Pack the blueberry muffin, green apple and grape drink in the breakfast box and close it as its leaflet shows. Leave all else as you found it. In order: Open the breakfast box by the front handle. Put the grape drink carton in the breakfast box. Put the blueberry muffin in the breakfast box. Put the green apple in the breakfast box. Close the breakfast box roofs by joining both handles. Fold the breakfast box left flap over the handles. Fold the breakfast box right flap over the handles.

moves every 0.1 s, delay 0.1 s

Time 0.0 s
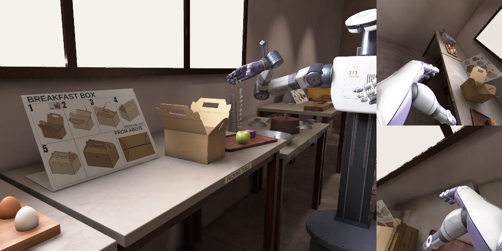C512 R563511616439541432432516571096t515488623i521606624m504606625r487607622l472604602e614535698 L646521496415537538541500591096t515512623i521394624m504394625r487393622l472396602e748568513

hold
R500499500 L500498500
R500494500e500494500 L500494500e500494500
R500488500e500488500 L500488500e500488500
R500482500e501481500 L500482500e501482501
R500478500e500478500 L500478500e500478500
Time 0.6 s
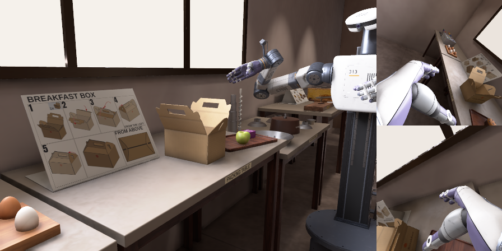C512 R563508616439541432432516571096t515488623i521606624m504606625r487607622l472604602e614531698 L646518496415537538541500591096t515512623i521394624m504394625r487393622l472396602e748564513

R500473500e498474499 L500472500e498474498
R500471500e497474498 L500471500e497474497
R500474500e498476499 L500474500e498476498
R500478500e500479500 L500479500e500479500
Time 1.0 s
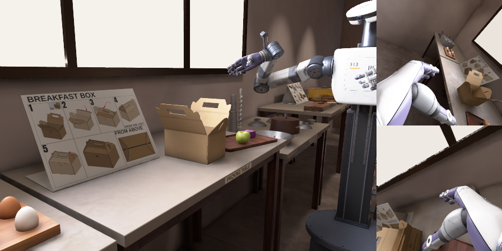C512 R563497616439541432432516571096t515488623i521606624m504606625r487607622l472604602e613521697 L646507496415537538541500591096t515512623i521394624m504394625r487393622l472396602e747554512

R500479500e500479500 L500479500e501479500
R500479500e501479500 L500479500e501479501
R500478500e501478500 L500478500e501478501
R500477500e501476501 L500477500e501477501
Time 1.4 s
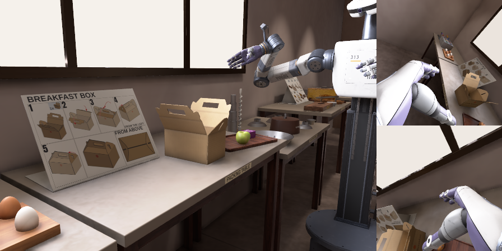C512 R563489616439541432432516571096t515488623i521606624m504606625r487607622l472604602e613512697 L646498496415537538541500591096t515512623i521394624m504394625r487393622l472396602e747545512

R500477500e500476501 L500477500e501477500
R500477500e500477500 L500478500e500478500
R500477500e500478500 L500478500e500478500
R500478500e500478500 L500478500e500478500
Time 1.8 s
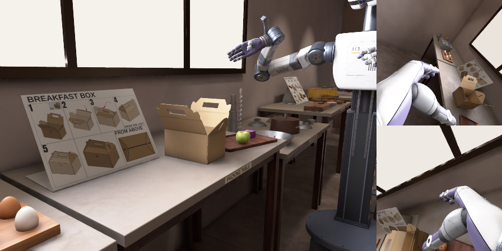C512 R563479616439541432432516571096t515488623i521606624m504606625r487607622l472604602e613503697 L646489496415537538541500591096t515512623i521394624m504394625r487393622l472396602e747536512

R500479500e501479500 L500479500e501478500
R500478500e500478500 L500478500e500478500
R500477500e500477500 L500477500e500478500
R500478500e500478500 L500477500e500478500
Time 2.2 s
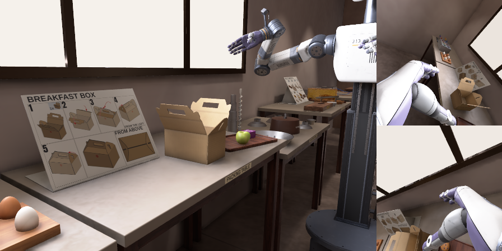C512 R563470616439541432432516571096t515488623i521606624m504606625r487607622l472604602e613494697 L646481496415537538541500591096t515512623i521394624m504394625r487393622l472396602e747527512

R500480500e501479501 L500479500e501479501
R500484500e503481502 L500484500e503481503
R500489500e503487502 L500490500e503487503
hold
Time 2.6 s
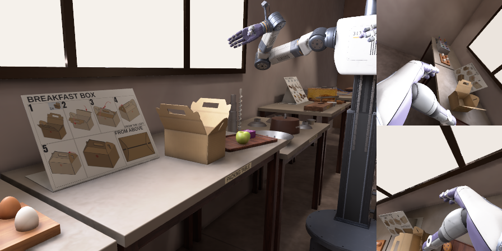C512 R563463616439541432432516571096t515488623i521606624m504606625r487607622l472604602e614486698 L646473496415537538541500591096t515512623i521394624m504394625r487393622l472396602e748520513

hold
hold
hold
hold
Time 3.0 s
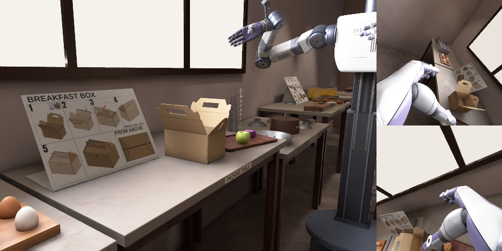C512 R563463616439541432432516571096t515488623i521606624m504606625r487607622l472604602e614486698 L646473496415537538541500591096t515512623i521394624m504394625r487393622l472396602e748520513

hold
B502500498
B507500492
B513500483
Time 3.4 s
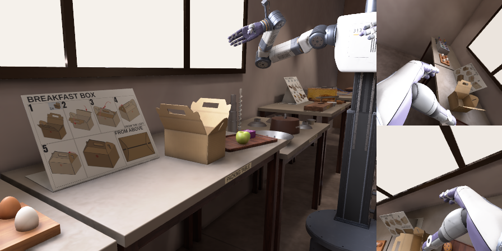C512 R563462617439541433432516572096t515488623i521606624m504606625r487607622l472604602e614486698 L644472496416537539542501591096t515512623i521394624m504394625r487393622l472396602e747520512

B521500474
B528501466
B535502458
B542503451
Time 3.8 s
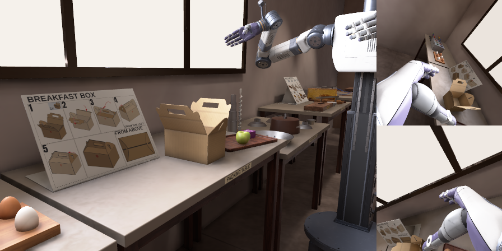C512 R557462624433541439439516578096t515488623i521606624m504606625r487607622l472604602e616486699 L627472496420537547550500586096t515512623i521394624m504394625r487393622l472396602e730520502

B549504444
B554507437
L498501499 B559511432
B563515428
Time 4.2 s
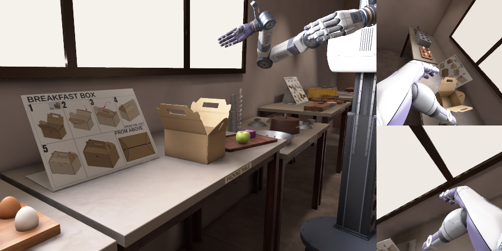C512 R548463635423541451454516587096t515488623i521606624m504606625r487607622l472604602e620486699 L594472497429537560565500576096t515512623i521394624m504394625r487393622l472396602e698520484

B566519424
B568523421
B569528420
B568533420
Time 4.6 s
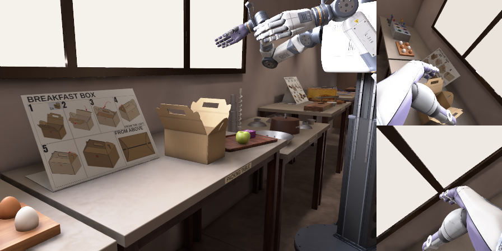C512 R543462646414541470474516595096t515488623i521606624m504606625r487607622l472604602e628486692 L558472500444537574580500560096t515512623i521394624m504394625r487393622l472396602e656520465

B565536420
B561538422
B557540423
B551541428
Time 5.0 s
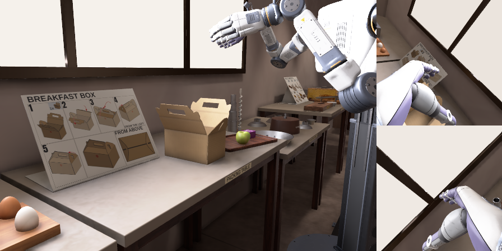C512 R546462652409541490497516599096t515488623i521606624m504606625r487607622l472604602e639486678 L527473507463537585592500540096t515512623i521394624m504394625r487393622l472396602e615520451

B545541432
B540540436
B534537442
B528535448
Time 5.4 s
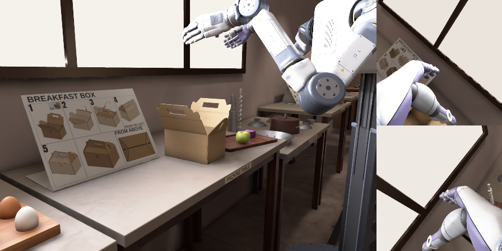C512 R554462654409541507515516598096t515488623i521606624m504606625r487607622l472604602e650486663 L508473516479537591598500522096t515512623i521394624m504394625r487393622l472396602e584520445

B523531455
B518525464
B513519472
B508513480
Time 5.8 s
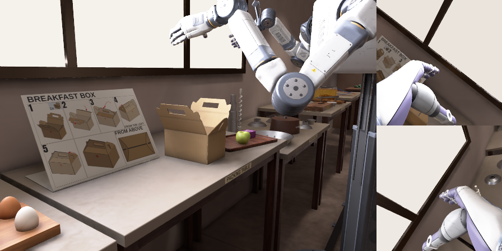C512 R561462654411541517526516595096t515488623i521606624m504606625r487607622l472604602e657486652 L500473521490537592599500511096t515512623i521394624m504394625r487393622l472396602e567520442

B505508488
hold
hold
hold
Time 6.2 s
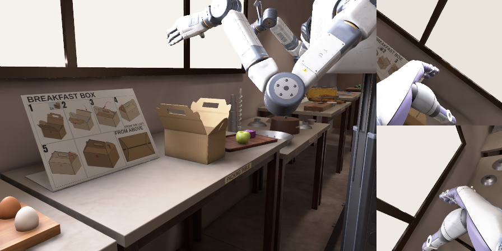C512 R562462654411541519528516595096t515488623i521606624m504606625r487607622l472604602e659486650 L499472523492537592600500509096t515512623i521394624m504394625r487393622l472396602e564520442

hold
R499502499500499499500
R497505498500497497500
R495509497500495494500
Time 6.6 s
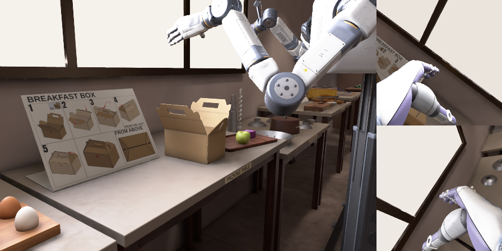C512 R562463654411543518527516595096t515488623i521606624m504606625r487607622l472604602e659486650 L499472523491537592600500509096t515512623i521394624m504394625r487393622l472396602e564520442

R493513495500492491500e498505500
R491518493501489489500e495507498
R489522490501486487500e495509498
R487525488501483486500e495508498
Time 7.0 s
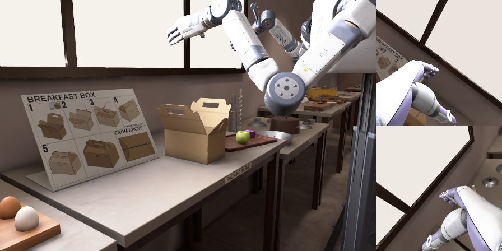C512 R559471651417555506515512598096t515488623i521606624m504606625r487607622l472604602e658488649 L499472523491537592600500509096t515512623i521394624m504394625r487393622l472396602e564520442

R486527485501480485500e494509498
R486529482501477484500e493510498
R486531478501474483500e492510498
R486533474502471484500e491511497
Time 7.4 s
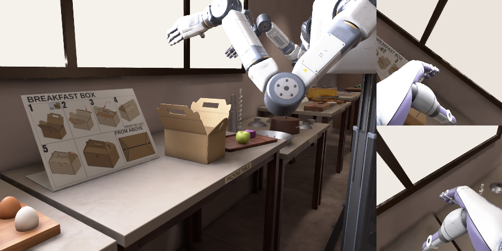C512 R554483643433572484487510599096t515488623i521606624m504606625r487607622l472604602e655492649 L499472523491537592600500509096t515512623i521394624m504394625r487393622l472396602e564520442

R486532471502469486500e490512497
R487531468503466487500e489513497
R487530465503463489500e487513496
R488528463503461492500e487513496
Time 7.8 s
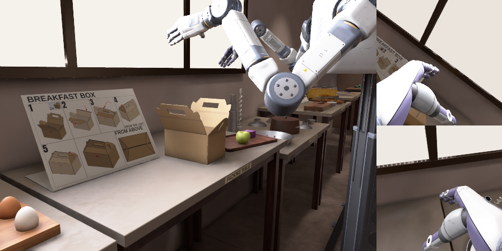C512 R549496629460583462446513583096t515488623i521606624m504606625r487607622l472604602e650497647 L499472523491537592600500509096t515512623i521394624m504394625r487393622l472396602e564520442

R489526461502460495500e486513496
R490524459503459498500e484513496
R490520459503458501500e483512496
R491517458502458504500e482512495
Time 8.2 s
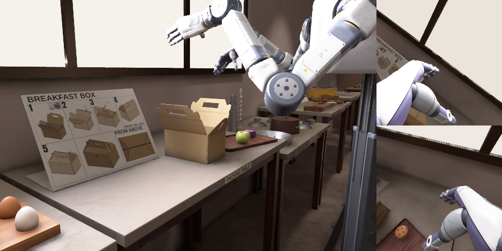C512 R546506613489586451411513543096t515488623i521606624m504606625r487607622l472604602e644501646 L499472523491537592600500509096t515512623i521394624m504394625r487393622l472396602e564520442

R491514459501459508500e480511494
R491512459501461511500e481511495
R491510461500462513500e481509495
R491508462500464515500e480508495
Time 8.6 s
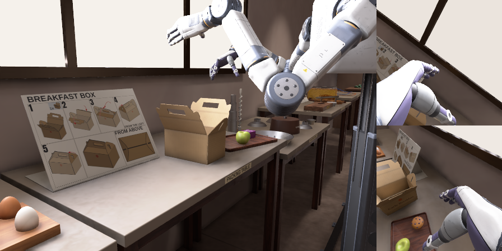C512 R544511597505587451401500490096t515488623i521606624m504606625r487607622l472604602e636505644 L499472523491537592600500509096t515512623i521394624m504394625r487393622l472396602e564520442

R491506465499467517500e481507495
R491504466499471518500e482506495
R490502469498474518500e482504495
R490502470498476518500e482503495
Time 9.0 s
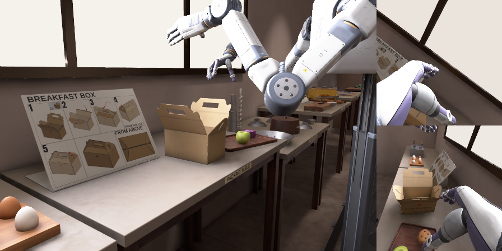C512 R540512583505588452416478450096t515488623i521606624m504606625r487607622l472604602e629507642 L499472523491537592600500509096t515512623i521394624m504394625r487393622l472396602e564520442

R491502473498478518500e483502496
R491500475498481518500e484502497
R491500478498484517500e486501497
R491500480498487515500e487501497
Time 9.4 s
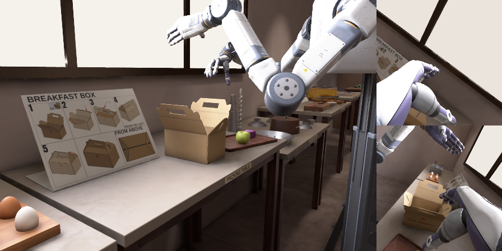C512 R536513573498587450440459431096t515488623i521606624m504606625r487607622l472604602e622508641 L499472523491537592600500509096t515512623i521394624m504394625r487393622l472396602e564520442

R493499482498489513500e488500497
R494499485498491512500e490500497
R494499488498492510500e492499498
R496500491499494508500e493499498
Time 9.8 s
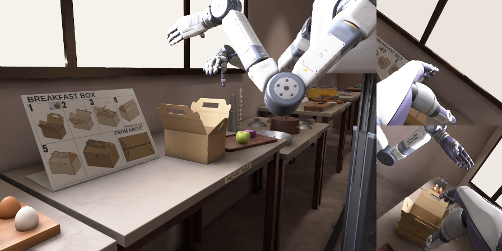C512 R533512567490585447457449425096t515488623i521606624m504606625r487607622l472604602e617508640 L499472523491537592600500509096t515512623i521394624m504394625r487393622l472396602e564520442

R497500493499496505500e495500499
R498500496499498504500e497500499
R499500498
hold
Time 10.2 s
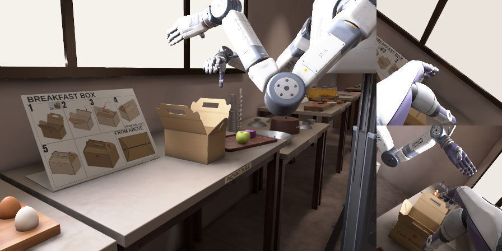C512 R532512565487583446464446424096t515488623i521606624m504606625r487607622l472604602e616508639 L499472523491537592600500509096t515512623i521394624m504394625r487393622l472396602e564520442

hold
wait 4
R498511494t500508501i500493501m500492500r500492500l500494503 L500508490496505502500t500492501i500507501m500508500r500508500l500506503
R495522488t500512501i500488501m500488500r500488500l500491505 L499516479492509504500t500489501i500512501m500512500r500512500l500509505
R493530483t500513501i500486501m500488500r500488500 L498523468488512506500t500487501i500514501m500512500r500512500
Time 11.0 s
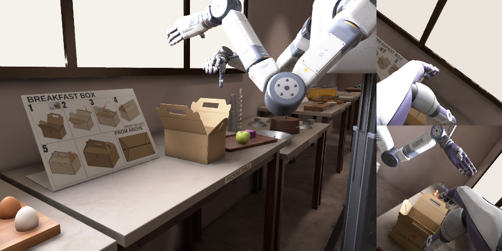C512 R531515563487583446463446425094t515492624i521601625m504602625r488602622l472601604e616510638 L499474521494540591600502505094t515508624i521399625m504398625r488398622l472399604e565519437

R492529482t500512500i500489500m500488500r500488500l500494503 L498525465487514507500t500488500i500511500m500512500r500512500l501506503
R493527484t500512500i500489500m500488500r500488500l501491503 L499525466487515507500t500498500i500499500m500501500r500506500l501505502
R494525487t500512500i500489500m500488500r500488500l501490502 L499525467487515507500t500489500i500505500m500503500r500506500l501507502
R494521490t500512500i500489500m500488500r500488500l500488501 L499526467486514507500t500495500i500504500m500505500r500504500l500503501
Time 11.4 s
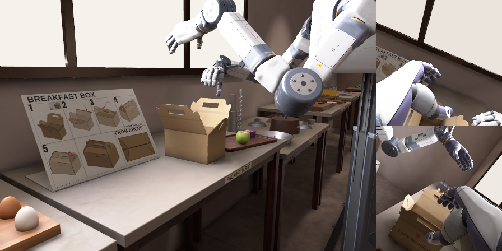C512 R528526557488583446464446424063t515508624i521585626m504586625r488586622l473590609e614516632 L499485507507555583598511485073t515497624i521409626m504409625r488411622l473407608e569516423

R494518491t500511500i500488500m500488500r500488500l500488500 L499526467486514507500i500503500m500505500r500504500l500504501
R494514492501500499500t500509500i500489500m500489500r500489500l500488500 L500526466486515506500i500503500m500505500
R495511493t500507500i500494500m500495500r500495500l500495500 L500526466487515507500t500489500i500505500m500502500
Rt500502500i500497500m500496500r500497500l500495500 L500526467486515507500t499500500i500502500m500502500
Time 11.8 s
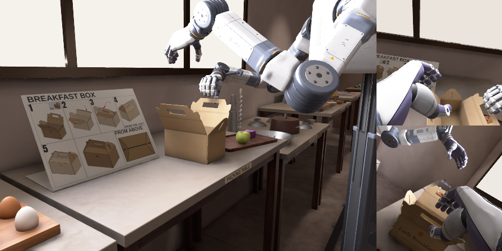C512 R526533553488584447463446424036t515521624i521571626m504572625r488572622l473575609e612518629 L499495494516571569592514464061t515491624i521414626m504414625r488415622l473412609e572512415

R500502498m500499500 L500527468486514507500t500493500i500503500m500503500
Rt500503499i500497499m500498499 L500526468486514507500t500505500i500499500m500501500
R500500500t500500499i500499500m500499500 L500527467486514507500t500504500
Rt500504499i500498499 L500526467486515507500m500499500
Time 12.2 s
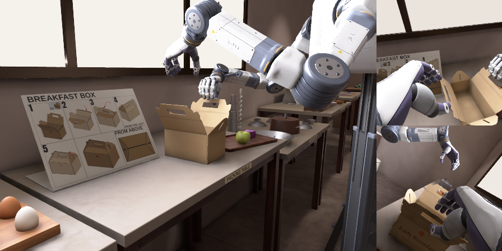C512 R526534553488584447463446424030t515524624i521568625m504569625r488570622l473572609e612519629 L499506480520584551582514444055t515487625i521417626m504417625r488415622l473413609e574509410

Rt500507499i500496499m500498500 L500525468487515507500
Rt501510499i500495499 L500522473489512506500
Rt500498501i500503501m500501500 L501517480491509504500
L501510488494505502500
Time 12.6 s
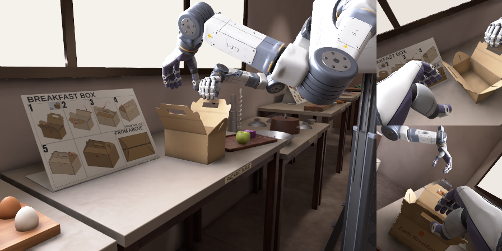C512 R526534552488584447463446424020t516531623i521564624m504568625r488570622l473572609e612519629 L499516467520592533569510428059t515490625i521416626m504416625r488415622l473413609e575506406

Ri500504501
hold
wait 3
L499500501
hold
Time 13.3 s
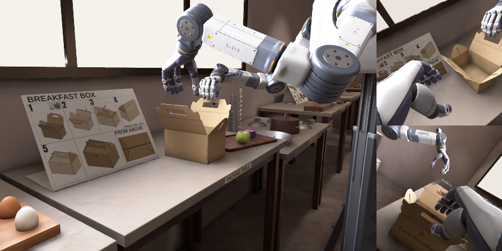C512 R526534552488584447463446424030t515525624i521569626m504570625r488570622l473572609e612519629 L500518465520594529567508426059t515490625i521416626m504416625r488415622l473413609e575506406

hold
hold
Rt500505500i500494500m500495500r500495500l500495500
hold
Rt500505500i500494500m500495500r500495500l500495500
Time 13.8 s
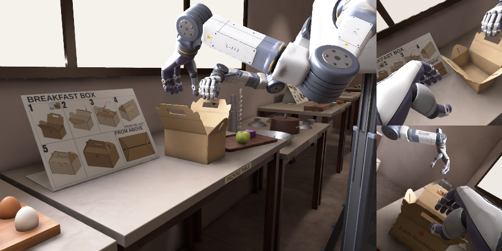C512 R526534552488584447463446424025t515527624i521566626m504567625r488568622l473569609e612519629 L499518466520594529567508426059t515490625i521416626m504416625r488415622l473413609e575506406

Rt500504500i500494500m500495500r500495500l500495500
Rt500504500i500494500m500495500r500495500l500495500
Rt500504500i500494500m500495500r500495500l500495500
Rt500504500i500493500m500495500r500495500l500495500
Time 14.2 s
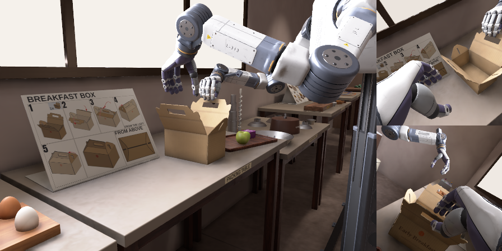C512 R526534553488584447463446424013t515532624i521559626m504561625r488561622l473563609e612519629 L499518466520594529567508426059t515490625i521416626m504416625r488415622l473413609e575506406

Rt500504500i500494500m500495500r500495500l500495500
Rt500504500i500494499m500495500r500494500l500495500
Rt500505500m500495500r500494500l500495500
R501500499500501500500t500501500m500495500r500495500l500495500
